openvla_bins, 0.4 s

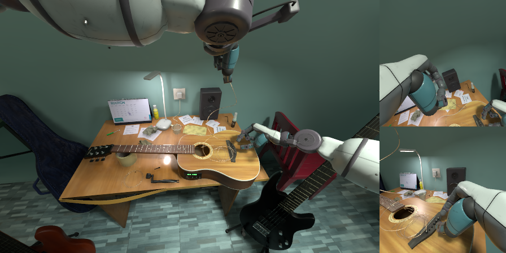R 257 79 685, -66 54 52, -24 -81 54, 9, tips 22 35 153, 24 75 155, 8 54 93. L 113 -157 440, 24 54 81, 9 82 -57, 0, tips 24 -48 133, 28 -66 136, 9 -56 80. Base. Head -6 40. Camera 636, 0 -76 -64

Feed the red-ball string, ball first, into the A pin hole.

112 125 132 156 103 95 0 128 129 128 127 132 129 128 128 128 128 187 178 128 126 127 1 128 128 128 128 128 128 128 128 128 128 128 128 128 128
